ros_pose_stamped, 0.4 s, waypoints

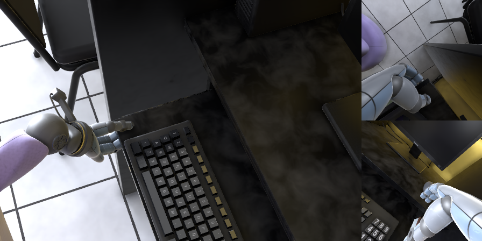R 508 -32 185, 0 0 -100, 100 0 0, 83, tips 17 -11 104, 26 92 107, 7 92 107. L 404 428 -9, 96 14 -25, 25 4 97, 11, tips 17 -25 105, 26 -51 106, 7 -51 106. Camera 300 -83 918, 20 46 -86, 93 -36 3
right_pose: {position: {x: 0.5079, y: -0.0322, z: 0.1855}, orientation: {x: -0.707, y: -0.707, z: 0.001, w: 0.000}}
right_gripper: {position: 0.0826}
right_thumb: {thumb_x: 0.0167, thumb_y: -0.0108, thumb_z: 0.1042}
right_index: {index_x: 0.0263, index_y: 0.0917, index_z: 0.1066}
right_middle: {middle_x: 0.0072, middle_y: 0.0917, middle_z: 0.1066}
left_pose: {position: {x: 0.4042, y: 0.4282, z: -0.0091}, orientation: {x: 0.519, y: 0.598, z: 0.461, w: 0.401}}
left_gripper: {position: 0.0105}
left_thumb: {thumb_x: 0.0168, thumb_y: -0.0247, thumb_z: 0.1055}
left_index: {index_x: 0.0263, index_y: -0.0508, index_z: 0.1062}
left_middle: {middle_x: 0.0072, middle_y: -0.0508, middle_z: 0.1062}

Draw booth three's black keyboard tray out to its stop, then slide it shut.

right_pose: {position: {x: 0.5079, y: -0.0319, z: 0.1856}, orientation: {x: -0.707, y: -0.707, z: 0.001, w: 0.000}}
left_pose: {position: {x: 0.3920, y: 0.4286, z: -0.0105}, orientation: {x: 0.520, y: 0.599, z: 0.460, w: 0.400}}
left_gripper: {position: 0.0000}
left_thumb: {thumb_x: 0.0199, thumb_y: -0.0530, thumb_z: 0.0937}
left_index: {index_x: 0.0263, index_y: -0.0334, index_z: 0.0964}
left_middle: {middle_x: 0.0072, middle_y: -0.0414, middle_z: 0.1015}
